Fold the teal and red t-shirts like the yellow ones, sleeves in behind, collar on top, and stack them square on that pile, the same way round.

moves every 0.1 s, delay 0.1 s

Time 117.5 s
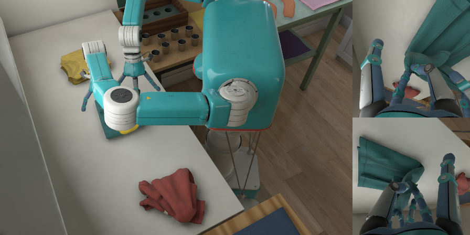C552 R465723459505594467511466407000t500494622i582500619m500508623r425500622e476661548 L436725442504594468488533594000t500508622i575500622m500495625r424500622e464665394

R493507522495493500500 L492505520496494500500e498499534
R493508521496495499500 L492507520497495500500
R493510519497497499500 L492509518497497500500
R493512518497499500500 L493511516
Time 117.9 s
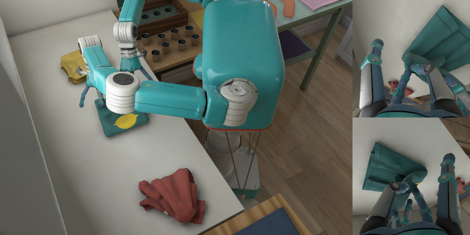C552 R461727468508592461518460410000t500494622i582500619m500508623r425500622e478667559 L432729451507592463482538591000t500508622i575500622m500495625r424500622e464667408

R494514517498500500500 L494512516498500500500
R495516516498500499500 L494514515498500500500
R495517514498500499500 L495515513498500500500
R496517512498500500500 L495514512498500500500
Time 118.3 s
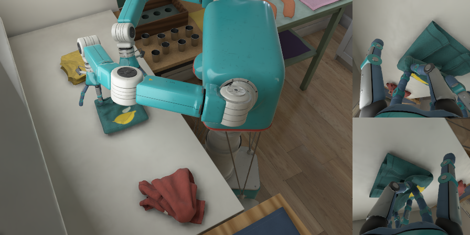C552 R458734475509590458518457412000t500494622i583500619m500508623r425500622e479673565 L430735458508591460482541589000t500508622i575500622m500495625r424500622e466672420

R497516510498500500500 L496513511
R498514509 L497513509499500500500
R498512508499500500500 L497512507498500500500
R499509505 L499507505
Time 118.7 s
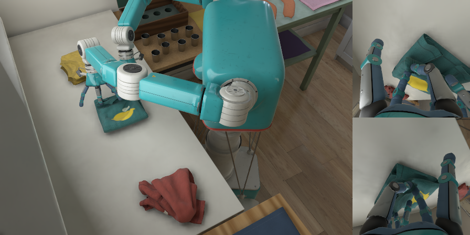C552 R457741479509589455518454413000t500494622i583500619m500508623r425500622e481678569 L428741462509590458482543588000t500508622i575500622m500495625r424500622e469678430

L500502502
R501500500500500500500
hold
hold
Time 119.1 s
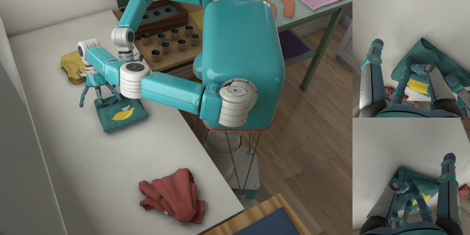C552 R457742480509589455518454413000t500494622i583500619m500508623r425500622e481679569 L428742462508590457482543588000t500508622i575500622m500495625r424500622e470679431

hold
hold
R501498500502500501500t500521484m500467472 L501498500502500500500t500479485
R500498500504500501500t500514490i504500497m500476481r495500498e498492496 L501498501504500500500t500486490i505500497m500527477r496500498
R500498500505500501500t500496498i509500494m500497494r486500493e497491493 L500499501505500501500t500503498i512500494m500502493r488500493
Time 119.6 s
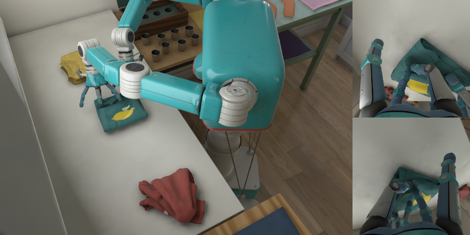C552 R457742480509590457518456412000t500494622i583500619m500508623r425500622e481678568 L428742462508591459482542589000t500508622i575500622m500495625r424500622e469678429

R500498501506500501500t500482501i513500490m500516500r485500491 L500499501505500502500t500517501i516500491m500482497r481500487
R500499503506500502500t500479501i513500490m500520500r485500490 L500499502506500502500t500520502i512500493m500478498
R500499503507500502500t500481502i509500493m500523502r490500492 L499500503507500502500t500518503i508500494m500476501r489500491
R500499503508500502500t500492501i503500497m500512501r494500496 L498500504508500501500t500508501m500487501r495500497
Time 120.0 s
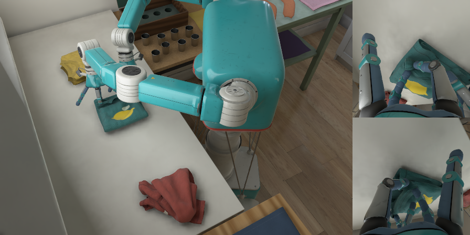C552 R456743481507593465519464408029t500477623i594500611m500520622r410500613e479674565 L427743463506594467481533592029t500523623i590500614m500481622r408500611e467677423

R499500503509500502500i501500498m500504501r496500497 L498499505508500502500t500501500i504500497m500496501r497500498
R498501506510500502500t500501500i501500499 L498500507509500502500t500499500i503500497r499500500
R497502508511500502500 L497502508510500502500i503500497
R496502510511500503500t500501500m500499500r498500498 L495503510511500503500i503500497
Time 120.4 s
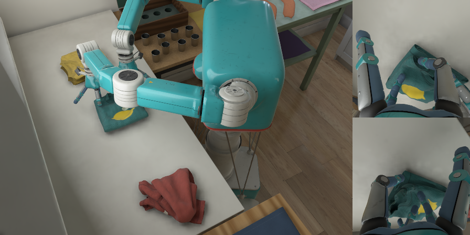C552 R455743483505598479520478404042t500472623i596500609m500527623r405500610e478671560 L426743466504598480480520596041t500527623i593500611m500473623r403500608e465677418

R495502511512500503500 L494503512511500503500
R495502512512500503500 L495502513511500503500
R495501513511500503500e498491488 L494501513511500503500
R494500515509500502500 L493500515509500502500
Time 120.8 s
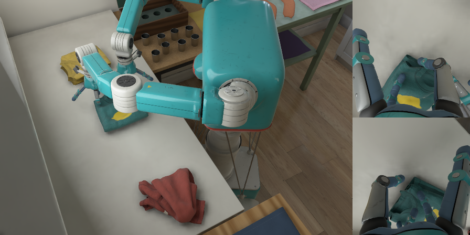C552 R453745489501600497520497402040t500473623i596500608m500527623r405500610e477667556 L423745472500600497480503598040t500527623i596500609m500474623r404500609e465679415

R494499517507500501500 L493499517506500501500
R494499517505500501500 L494499517505500501500
R494498514504500501500 L495498514505500502500
R496496508504500501500 L496496509504500502500
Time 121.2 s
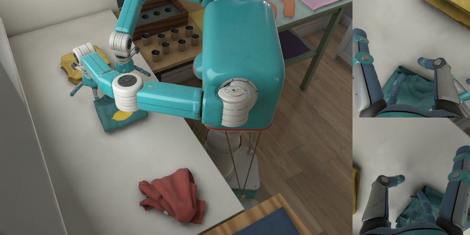C552 R450745496499600506520507402040t500473623i596500608m500527623r405500610e477666556 L420746480499600507480493598040t500527623i596500608m500474623r404500609e466681420

R498494504503500501500 L498493505
R500488502 L499487503501500500500
R501482502 L500482502
R501478501 L500478501
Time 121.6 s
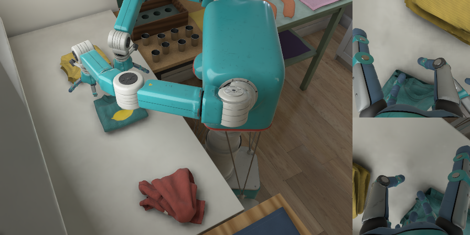C552 R449742498498599510520510403040t500473623i596500608m500527623r405500610e478663557 L419742482498600510480490597040t500527623i596500608m500474623r404500609e466679421

R501477500 L501476501
R501478500 L501478500
R500481500e503487501 L501480500
R500488500 L501487500
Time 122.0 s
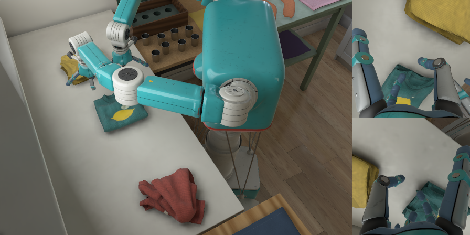C552 R449733499498599510520510403040t500473623i596500608m500527623r405500610e479658558 L419733482498600510480490597040t500527623i596500608m500474623r404500609e466674421

L501495500
hold
hold
hold
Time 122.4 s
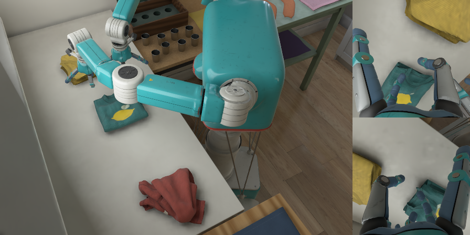C552 R449731499498599510520510403040t500473623i596500608m500527623r405500610e479657558 L419731482498600510480490597040t500527623i596500608m500474623r404500609e466673421

hold
R503499499499502500500 L500499498500504500500
R504499498498505501500 L500499497500507500500
R504498497498506501500 L499498495499508500500
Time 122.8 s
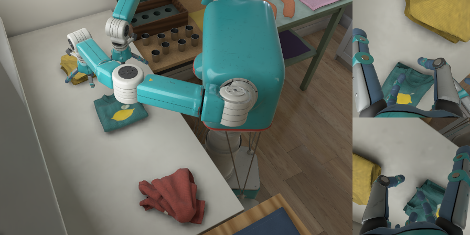C552 R449731498498600509518509402040t500473623i596500608m500527623r405500610e479657558 L419731482499600510484490598040t500527623i596500608m500474623r404500609e466673421

R505498497498506500500 L499498495499509500500
R505499496498507500500 L499499495499511500500
R505499496497507501500 L499499494499512500500
R506499496497508501500 L499499494499512500500
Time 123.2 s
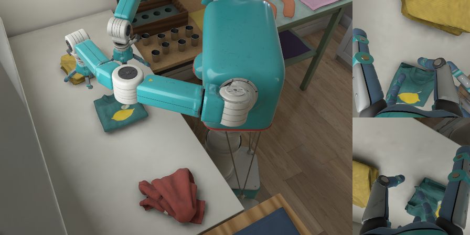C552 R451731497498600506507506400040t500473623i596500608m500527623r405500610e479657559 L418731480500600508499492600040t500527623i596500608m500474623r404500609e466674421

R506499496497509501500 L499499494499512500500
R506499495497509501500 L500500494499513500500
R505499496497509501500 L500500494499514500500
R505500496497510501500 L500499493498515499500
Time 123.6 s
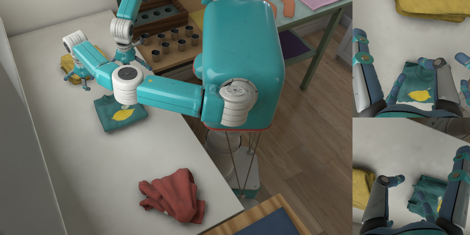C552 R453731495497600502494501400040t500473623i596500608m500527623r405500610e480657560 L417732477502600507518493598040t500527623i596500608m500474623r404500609e466674420

R505500495496510501500 L500499494498516499500
R505500495496511501500 L500500495499516500500
R505500495496511501500 L501500495499516500500
R504500495496510501500 L502500494499517500500
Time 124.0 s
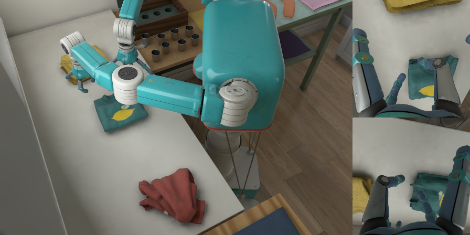C552 R455732493495600497478496403040t500473623i596500608m500527623r405500610e480658561 L417732475504600504541495591040t500527623i596500608m500474623r404500609e466674421

R504500496497509500500e501497501 L503500495499517499500
R504501495497508500500 L503501495501517498500
R503501495497507501500 L503501496502517498500
R502501495497507501500 L502502496502517498500
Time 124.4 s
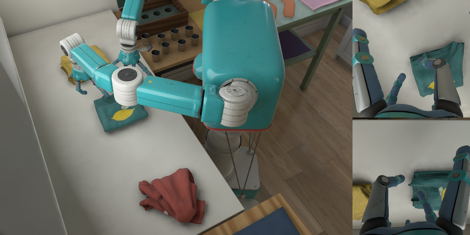C552 R456733490494600492465491407040t500473623i596500608m500527623r405500610e480657561 L418733472507600503564493577040t500527623i596500608m500474623r404500609e465675419

R502502495498507501500 L503502497502517498500
R503503495498506501500 L503502496502516498500
R503503495498506501500 L503503496502516498500
R501503496497506501500 L503504497502516497500
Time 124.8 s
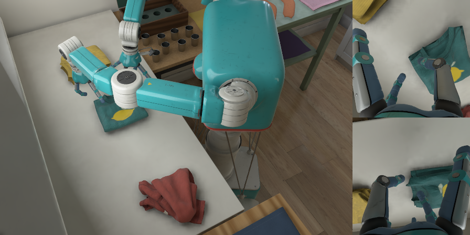C552 R457735488492599490456487411040t500473623i596500608m500527623r405500610e480658561 L419734471511599504581489558040t500527623i596500608m500474623r404500609e465677419

R501503496497506500500 L504504498501516497500
R501503496498506500500 L504503498501515498500
R501503496498506501500 L504503498502514498500
R500503496498505501500 L504504498502514498500
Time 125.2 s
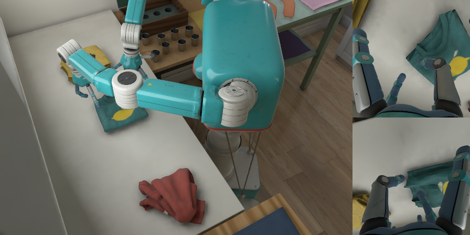C552 R457736486490599487448483416040t500473623i596500608m500527623r405500610e479660560 L420737470516599503592484537040t500527623i596500608m500474623r404500609e466678420

R500504497498505501500 L504504499501513499500
R500504497498505501500 L504503499501512499500
R500503497498504500500 L504503499501512498500
R500502497499504500500 L504503499501511498500
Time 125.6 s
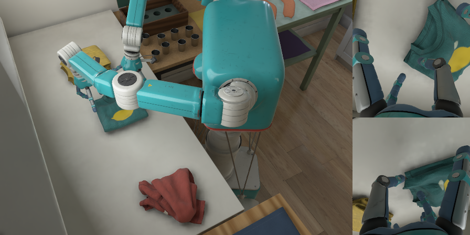C552 R456739485488598485442480421040t500473623i596500608m500527623r405500610e479662560 L421739469519598502597481518040t500527623i596500608m500474623r404500609e466680421

R500502498499504501500 L504503499501509499500
R499502498499503501500 L504503499501508499500
R500502498499503500500 L503502500501507499500
R500501499499502500500 L502500501501504499500
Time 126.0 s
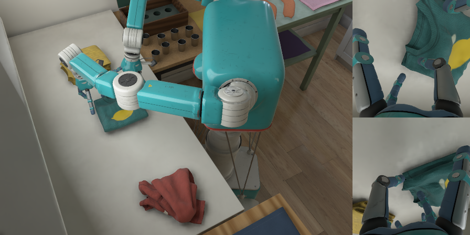C552 R456740484486598484438479424040t500473623i596500608m500527623r405500610e478663559 L423741469521598500598479504040t500527623i596500608m500474623r404500609e466681422

hold
hold
R501498500
L501499500
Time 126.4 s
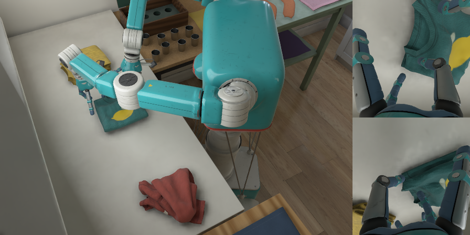C552 R456741484486598483437478425040t500473623i596500608m500527623r405500610e478663560 L423741469522597501597478501040t500527623i596500608m500474623r404500609e466681422

R501501499 L501501499
R501504498 L501503498
R501506498 L501506498
R501506498 L501507498
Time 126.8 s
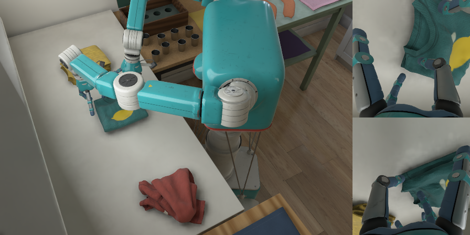C552 R456742483486598483437478425040t500473623i596500608m500527623r405500610e478664559 L423742468522597501597478501040t500527623i596500608m500474623r404500609e466682421

R501507497 L502508498
R502509497 L502508497
R502509497 L501508497
R501507497e498503494 L501507497
